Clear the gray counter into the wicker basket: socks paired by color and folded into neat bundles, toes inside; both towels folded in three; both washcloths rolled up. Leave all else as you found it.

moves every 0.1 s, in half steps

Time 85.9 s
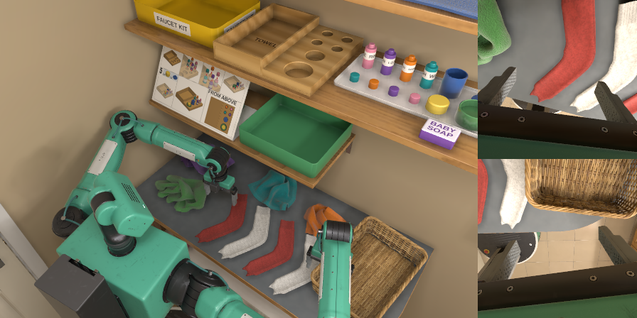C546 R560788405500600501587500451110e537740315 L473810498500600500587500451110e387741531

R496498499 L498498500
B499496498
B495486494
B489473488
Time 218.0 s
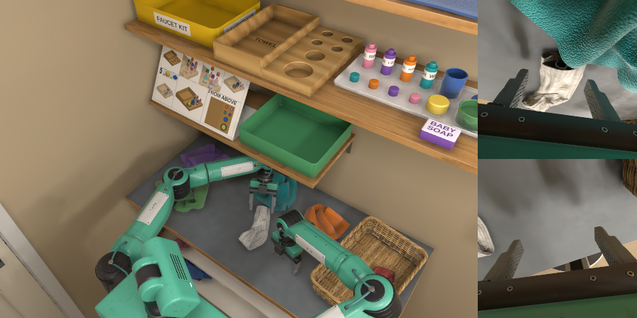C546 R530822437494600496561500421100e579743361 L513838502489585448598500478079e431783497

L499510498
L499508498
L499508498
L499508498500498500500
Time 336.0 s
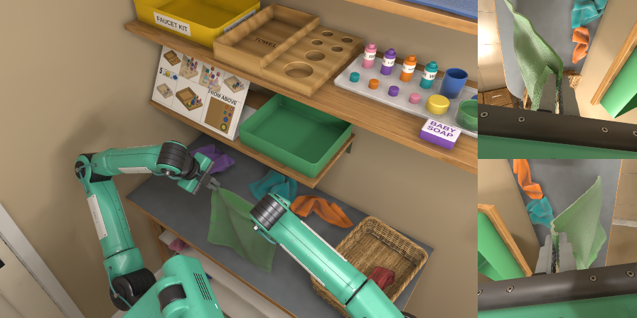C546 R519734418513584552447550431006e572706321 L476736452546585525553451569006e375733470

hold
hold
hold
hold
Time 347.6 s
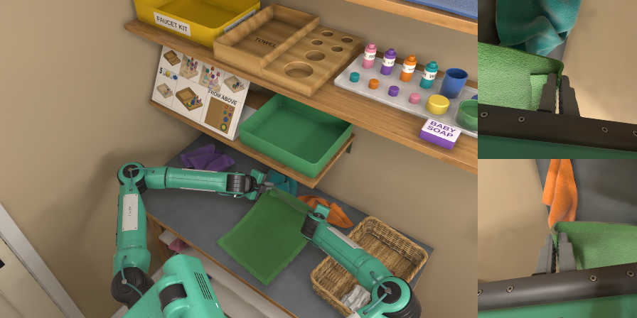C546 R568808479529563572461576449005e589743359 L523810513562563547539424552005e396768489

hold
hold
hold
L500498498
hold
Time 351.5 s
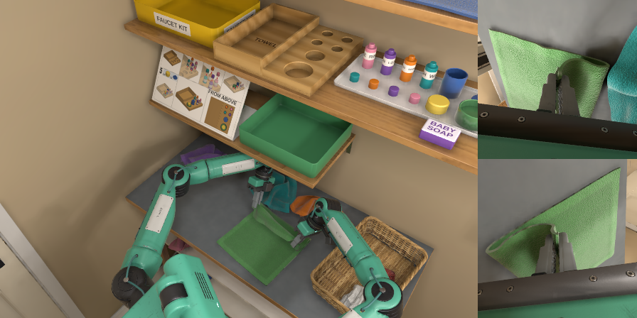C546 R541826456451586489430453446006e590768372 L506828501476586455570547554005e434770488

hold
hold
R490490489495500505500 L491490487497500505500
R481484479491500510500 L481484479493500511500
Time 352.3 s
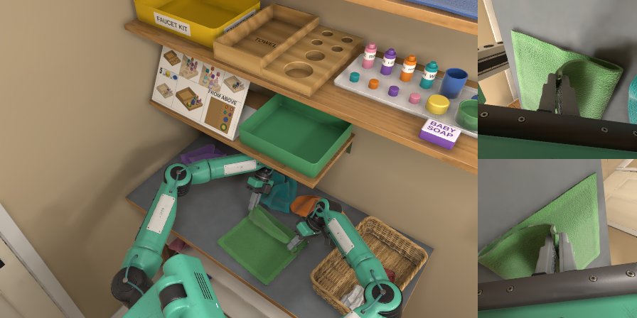C546 R537825452442579481436441451006e591771372 L502827497466579449564559549005e436768487

R505526503 L507524506
R507524506500500498500 L508524508500500498500
R512524511503500497500 L512524511503500497500
R517522515503500495500 L515522514503500495500
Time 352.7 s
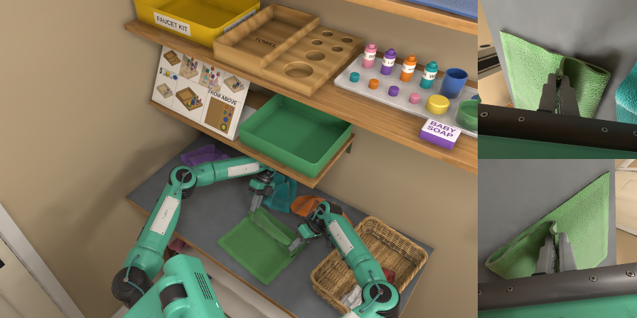C546 R539831454442579482436442450006e590775373 L505833499467579449564559549005e440771486

R519520515503500495500 L519518515503500495500
R520516517503500497500 L518516517505500497500
R518512517503500497500 L516514516505500497500
R515508514503500497500 L515510514503500497500
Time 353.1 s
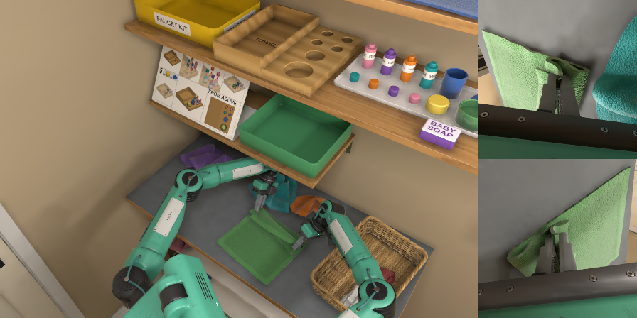C546 R544835458444581483434445449006e588776376 L509837503469582451566555551006e445774485

R508504508
L502500500
hold
hold
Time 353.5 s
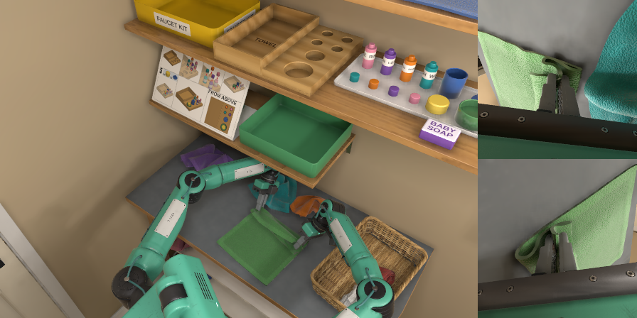C546 R545836459445582484434445449006e588777377 L510838505470582451567554551006e447775485

hold
R502490500503500497500 L502488500503500497500
R505480503503500495500 L505478503503500495500
R509472506506500493500 L507470506506500493500
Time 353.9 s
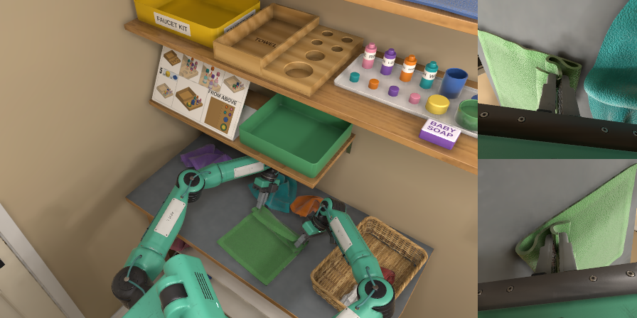C546 R546833460447584485432448448006e588775376 L511835506472584453568552552005e446774485

R510470509506500491500 L508470508506500491500
R514468512509500490500 L512470511507498489500
R516472516509500488500 L515470516509498488500
R523476522510500486500 L521474522512498486500
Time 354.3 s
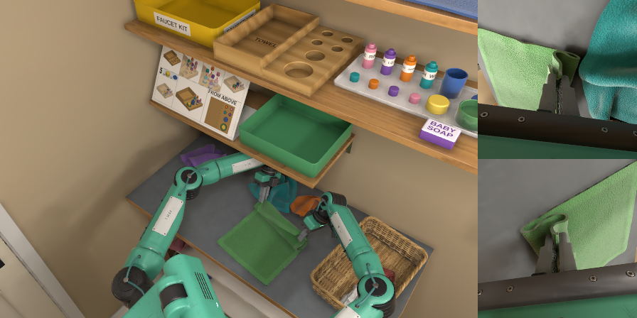C546 R548828463453588490429456445006e587770376 L513829509478588457571544555005e445770485

R528480528512498484500e484476515 L525480525512498484500
R533484533514496485500 L528484528512498484500
R536484536515498483500 L532484531515498483500
R535488532513498483500 L530486528515498483500
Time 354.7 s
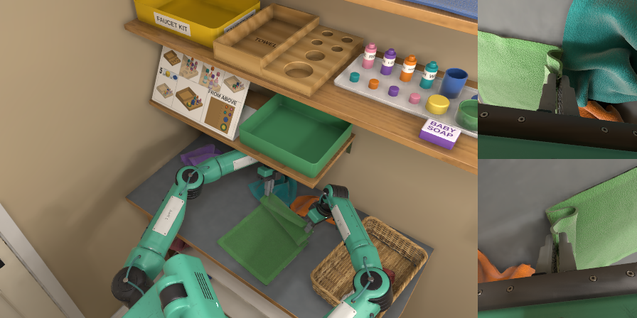C546 R557824472465594499425472440005e584766379 L521826516491594467575528560005e446768484

R531490526512498484500 L525488525512496484500
R515492514 L512494511506498491500
R500496500 L500496500500500498500
R484500482494502509500 L485498484494502509500
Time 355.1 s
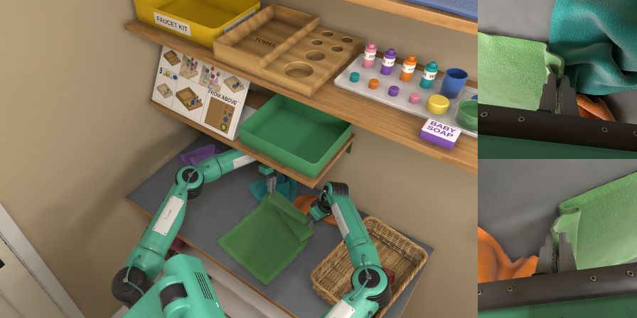C546 R559823474469595502424477439005e583764380 L523825518495595469575524561005e447768484

R469500467485504519500 L474500471487504519500
R463502460482504522500 L469502466482504522500
R463504460482502522500 L468504463482504522500e525512492
R461506459482502524500 L464508462482502524500
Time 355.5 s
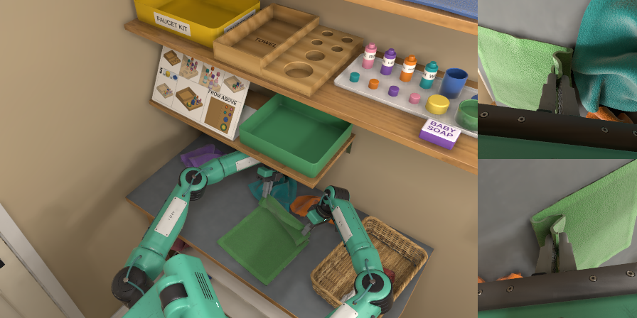C546 R551824466454588491428457445006e585768378 L516826511479588458571543555005e449769483

R462510462484500523500 L464510462482502522500
R470516470484500521500 L471516468483500520500
R481518479485500519500 L479520478487500519500e533514485
R488524489 L488524489e528510488
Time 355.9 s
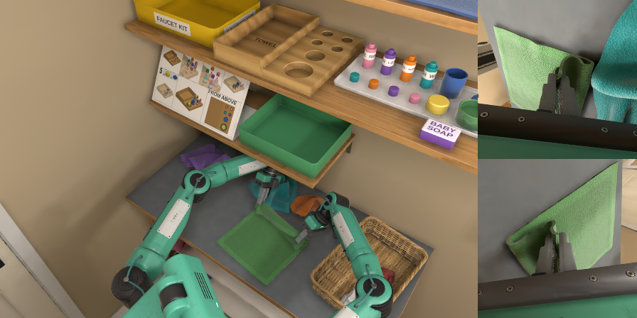C546 R546827461442580482435442450006e587774378 L511829506468579449564558550005e452772482

R497528495500500500500 L497526495500500500500e513514497
R499526498 L499526498501500496500
R500522498502500499500 L499522498503500497500
R500512498 L499512498
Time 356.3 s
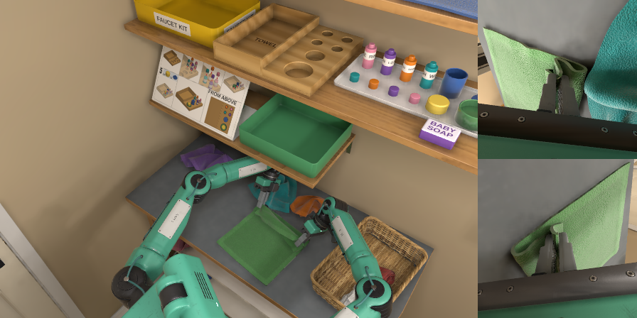C546 R546834460443580482435442450006e587777378 L511836506468580449565557550005e451773482

hold
L499498498
R499498498
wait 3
R498498500 L497498495
hold
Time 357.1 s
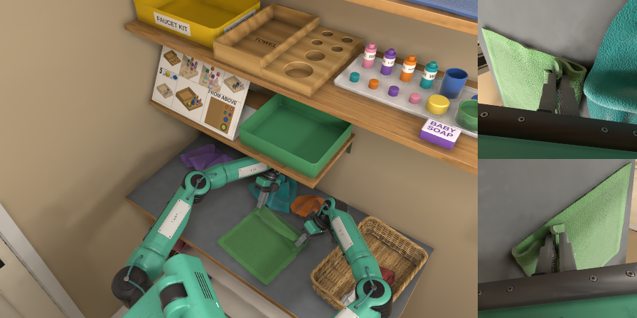C546 R546834461443580483435443450006e587778378 L511836506468580449565557550005e451773483

hold
hold
hold
R503492503503500495500 L501490502503500497500
R508484508506500491500 L508484508506500491500
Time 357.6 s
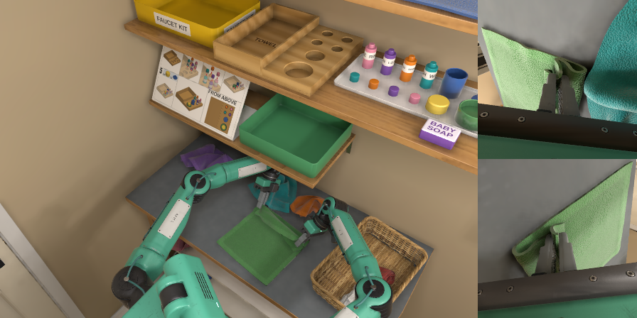C546 R546833461444581483434444450006e587777378 L511835506469581450565556551005e451773483

R512476511509500488500 L511478513509500488500
R517474515512500484500 L515476516512500486500
R522476518513500481500 L520474519513500483500
R525478523516500479500 L523476522516500479500
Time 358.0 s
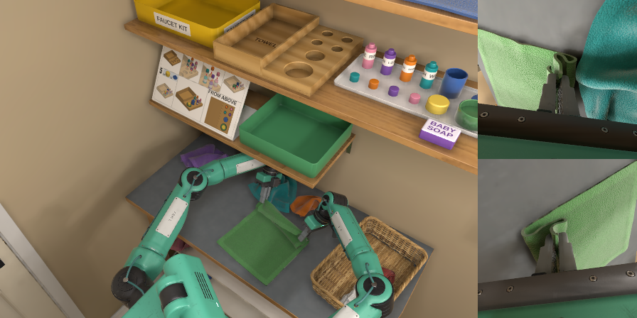C546 R549829464452587489430454446006e586771378 L514831509476587456570547554005e449769483

R527484525516500479500e490474508 L525482525516500479500
R530488528516498479500e485472509 L528488528516498479500
R535490533516498479500e484482513 L533492533516498479500
R540492539518500478500 L536494536518498478500
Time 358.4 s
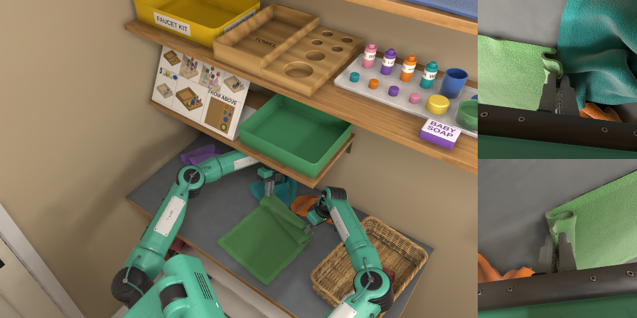C546 R555826470466594499424472441005e584765379 L520828516491594466576529559005e448767483

R540494539518500478500 L536494536518498478500
R538496536517498480500 L534494535517498480500
R533496531516498479500 L530496530517500480500
R527496523516500479500 L524498520516500479500
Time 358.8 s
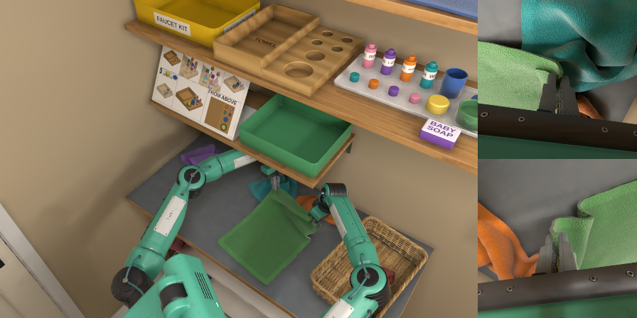C546 R565825480482598512422494438005e582763380 L529827525508598480578507562005e447766483

R510496509512500484500 L509496506510498484500
R495498495 L495496495506500493500
R481498479 L482496481
R471500468 L474498473e467486508
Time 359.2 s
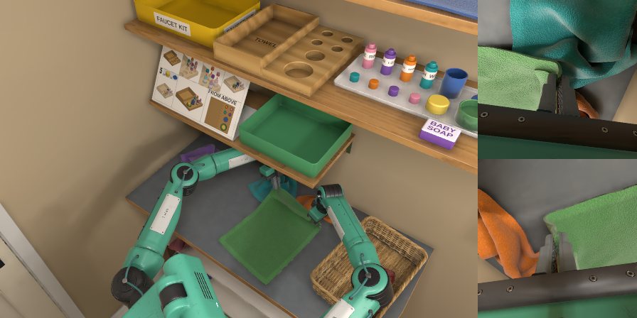C546 R565825480489598517421502438005e583760378 L529827525514598485579498562005e441764485

R464500462500502502500 L468498465498500501500e463484507
R463500460497502505500 L464498462497502503500
R464500462491502510500 L464500464491502510500
R466500465485500517500 L468502465485502519500
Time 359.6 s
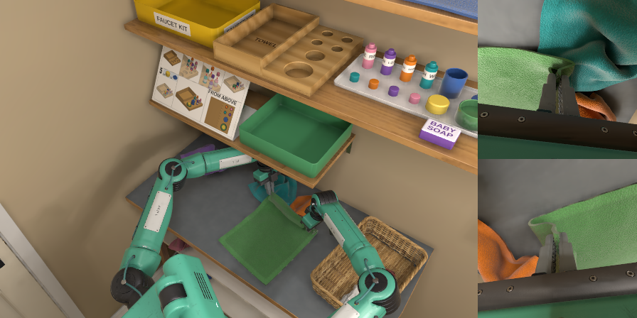C546 R557826472486598515421498439005e586759374 L522827517511598481579503561005e432761487

R466502465482500524500 L468502463482502524500
R466504463481500528500 L466502463481500526500
R468504465481500528500 L468502465481500528500
R472504470479500528500e498526510 L471504468479500528500
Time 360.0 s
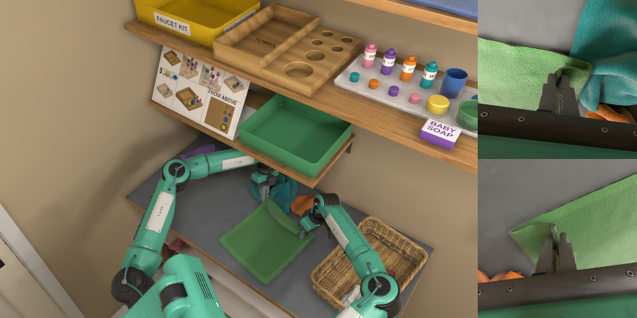C546 R549827465467594501423474441005e588764373 L515828510492594468576526559005e436762486

R479506478479500526500e494530515 L479506476479500526500
R485506486484500521500 L485506486482500522500
R490506489487500517500 L490506489487502517500
R494506490488500514500 L494506492490502514500
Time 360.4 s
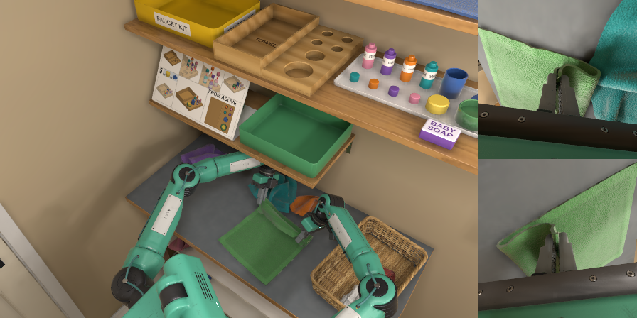C546 R546828461452587489430454446006e588769376 L511830507477587455570546554005e443767485

R496502493494500509500 L495502495
R499500498 L497502495499500504500
L499498498
L499498498500500500500
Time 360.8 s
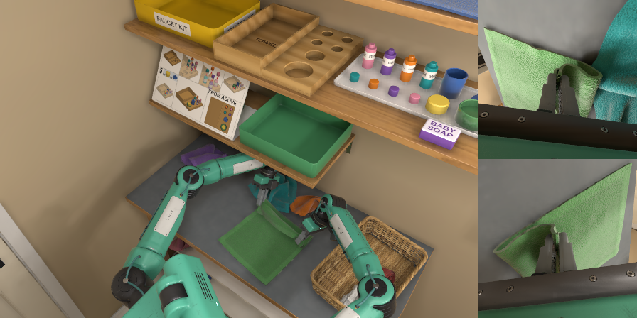C546 R546829461449585487431450447006e588771376 L511831506474585454569550553005e446768484

hold
hold
hold
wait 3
R499498498500500500519 L499498498500500500520
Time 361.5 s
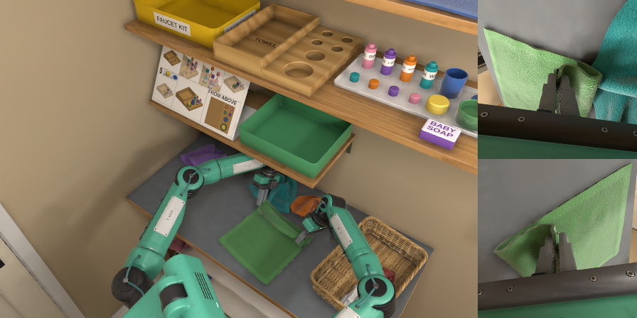C546 R546829461449585487431450447006e588771376 L511831506474585454569550553005e446768484

hold
hold
L500496498500500500497
hold
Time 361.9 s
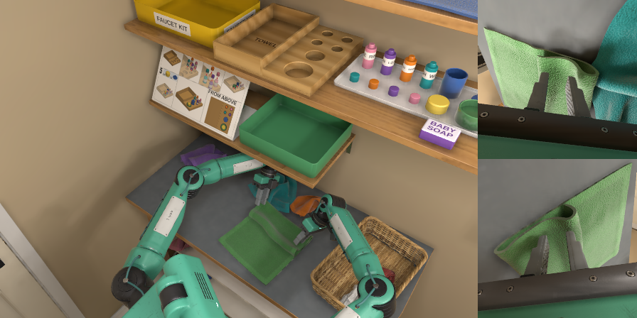C546 R546829461449585487431450447025e588771376 L511831506474585453569550553025e446768484

L499498498
R500498498500500500530 L497498497500500500532
L499498498
R499498498
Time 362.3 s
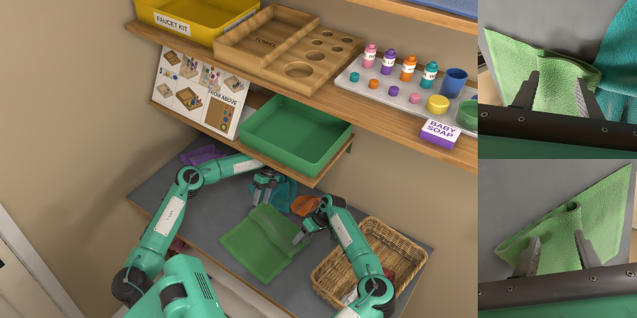C546 R546829461449585487431450447047e588771376 L511831506474584453569550553049e446768484

hold
hold
hold
R499492479502498492500 L495494495507498496493
R495484462506496485500 L492492492515496491482e467474508
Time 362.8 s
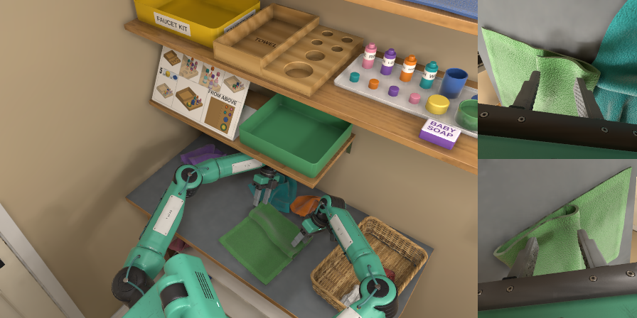C546 R546828458452587487430453446055e588770375 L511831506476587456569547555038e444767484

R488478448507494479497 L488488491521494489500e457462508
R484482442508494475500 L490488491526494488488
R479486443509492473500 L491492494526494486500
R474490446508492475500 L495496497524494485492
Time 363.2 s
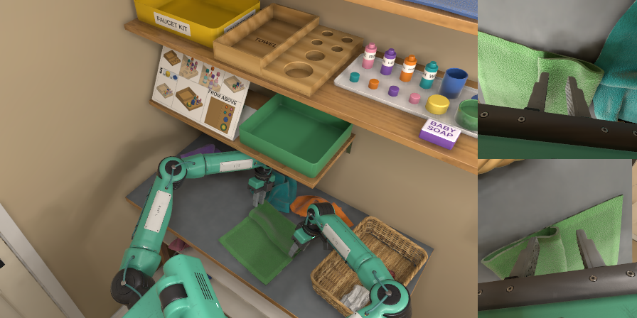C546 R542825448468594491426469440052e592760366 L509829505485594470570531564025e432758486

R468494449510494478500 L496500499522494487500
R463498451509494480500e496460484 L498502500521496491494
R454504453508492484500e491464494 L500504498520498493500
R444510459510492486500 L500508498518500492496
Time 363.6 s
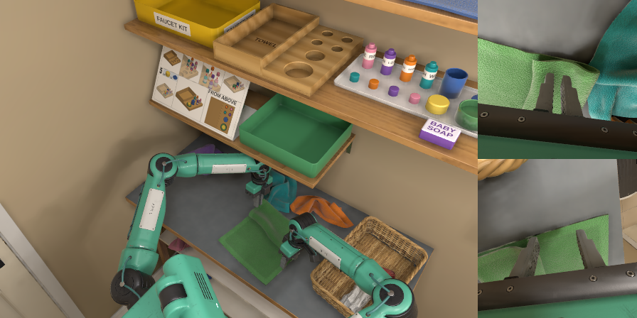C546 R533826436484599498426487434052e591751362 L509830505494599487570513570004e425754486

R435516465510494486500 L500514500516500492500
R429518470510494486500 L502518500516500492495
R435518478509494490500 L502518500514500493500
R447518483506496491500 L502514499510502494500
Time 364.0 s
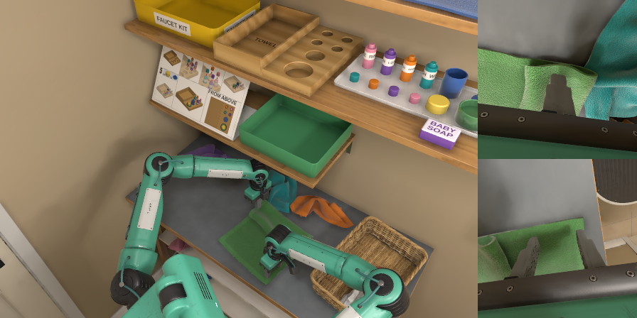C546 R520830431493600503428498431052e586746367 L509834505499600498571502571000e422753486

R469510490 L502508499
L500502498502500499500
R500498498
hold
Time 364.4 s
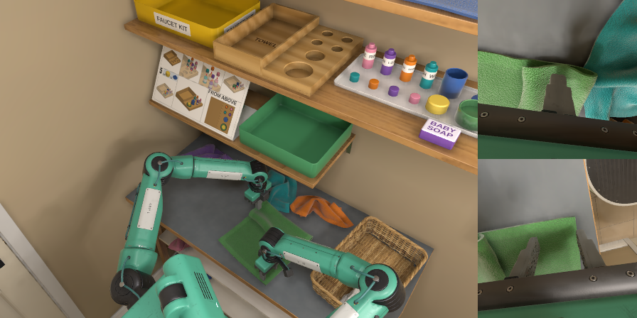C546 R516831430496600505428500430052e584745369 L509835505501600500571499570000e421753486

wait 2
L499498498
L499502498
L499504498
L500506498
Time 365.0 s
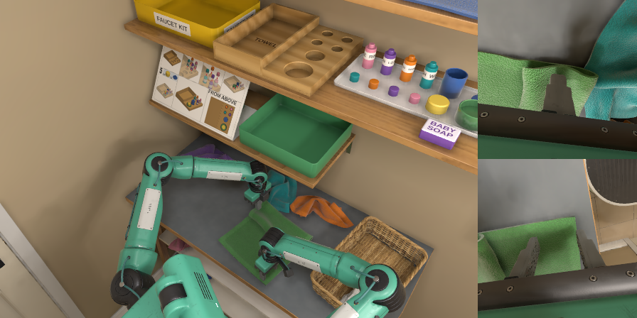C546 R516831430495600505428500430052e584745369 L509835505501600500571500570000e421753486

L500506498
L499506498
L499506498
L500506498
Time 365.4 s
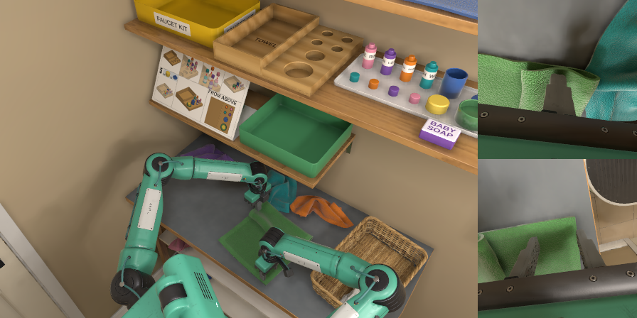C546 R516831430495600505428500430052e584745369 L509837505501600500571500570000e421754487

L500506498
L500506498
L499506498
L499506498
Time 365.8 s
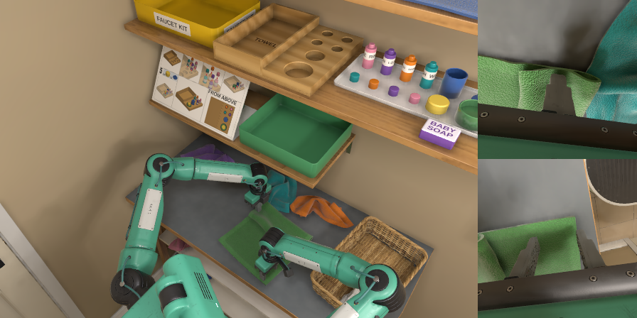C546 R516831430495600505428500430052e584745369 L509839505501600500571500570000e421755487

L500506498
L500508498
L499498498
hold
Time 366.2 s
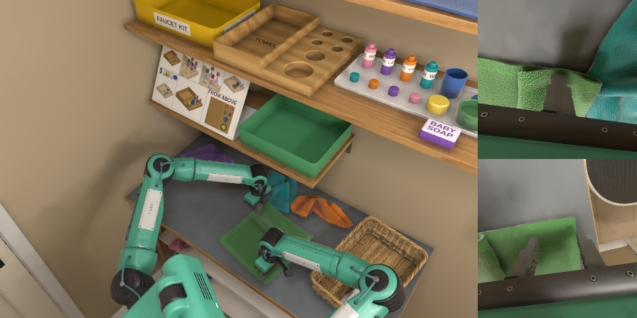C546 R516831430495600505428500430052e584745369 L509840505501600500571499570000e421755487

L500498498
hold
hold
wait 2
L502498500
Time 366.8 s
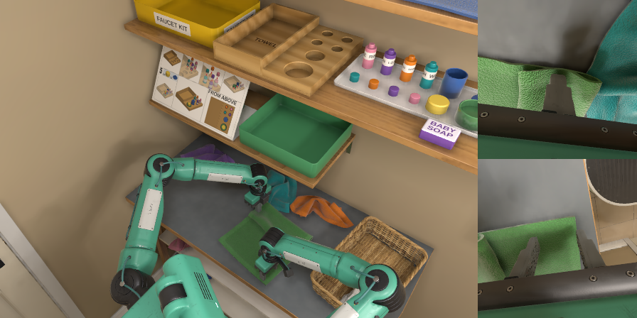C546 R516831430495600505428500430052e584745369 L509840505501600500571500570000e422755487

L505498503
L509500506
L510500509
L510498509
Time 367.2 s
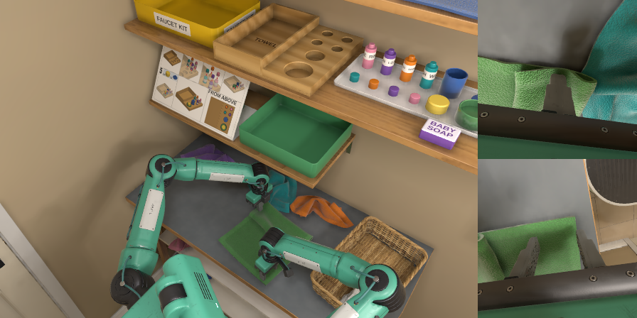C546 R516831430495600505428500430052e584745369 L511840507501600500571500570000e423756487

L510498509
L511498507
L510498509
L510498509
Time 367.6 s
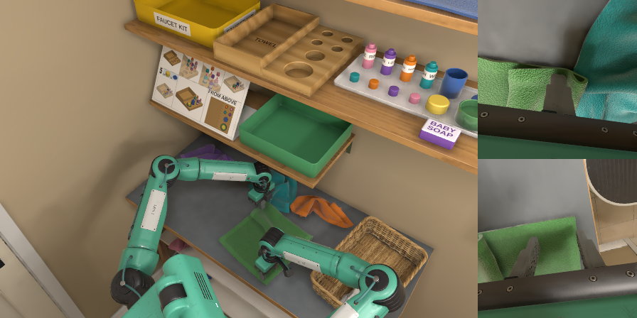C546 R516831430495600505428500430052e584745369 L513840509501600500571500570000e426757487

L510498509
L508498508
L507500506
hold
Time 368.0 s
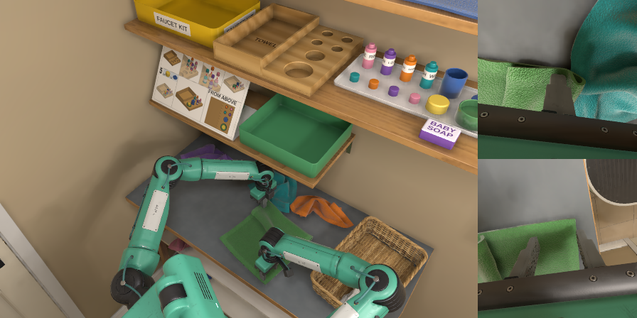C546 R516831430495600505428500430052e584745369 L515840511500600500571500570000e428758487

L502498499
hold
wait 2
L500500498
L500502498
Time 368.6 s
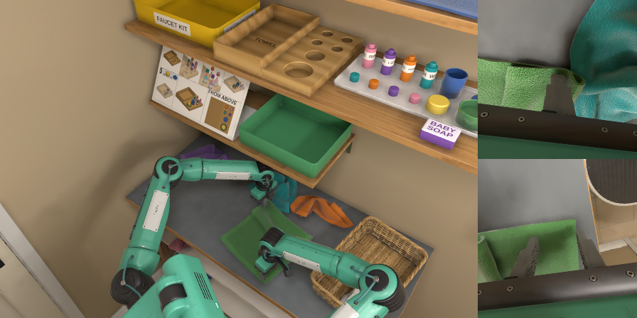C546 R516831430495600505428500430052e584745369 L515840511500600500571500570000e428758487

L500504498
L500504498
L500504498
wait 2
L499502498
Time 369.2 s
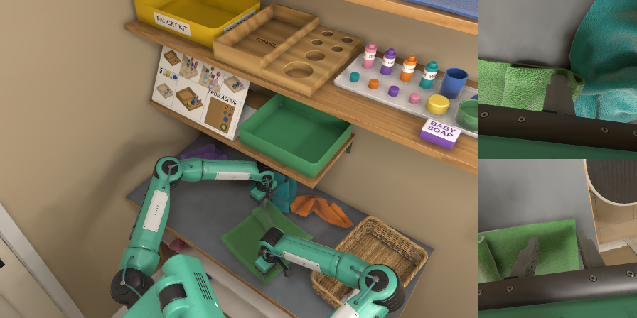C546 R516831430495600505428500430052e584745369 L515841511501600500571500570000e429759487

L495504495
L492504492
L487502486500500502500
L484504484
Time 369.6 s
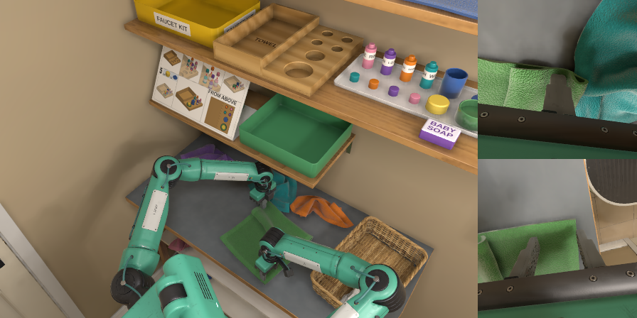C546 R516831430495600505428500430052e584745369 L514841510500600500571499570000e427758487

L484504484
L484502484
L484504484
L484504484
